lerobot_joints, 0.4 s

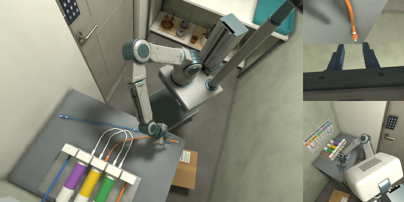R joints 18 55 57 116 -10 41 -99, 364 293 66, -46 44 -77, -68 -73 -1, 34. Torso joints 523. Base. Camera 598 305 1004, -27 -26 -93, -85 52 10
{"j1.pos": 18.0, "j2.pos": 55.3, "j3.pos": 57.5, "j4.pos": 116.2, "j5.pos": -9.7, "j6.pos": 40.6, "j7.pos": -99.4, "grip.pos": 31, "t1.pos": 523.4, "forward.pos": 0.0, "left.pos": 0.0, "turn_left.pos": 0.0}

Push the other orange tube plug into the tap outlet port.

{"j1.pos": 17.1, "j2.pos": 55.6, "j3.pos": 57.3, "j4.pos": 116.1, "j5.pos": -10.3, "j6.pos": 40.9, "j7.pos": -99.7, "grip.pos": 31, "t1.pos": 523.4, "forward.pos": -0.1, "left.pos": 0.0, "turn_left.pos": 0.0}
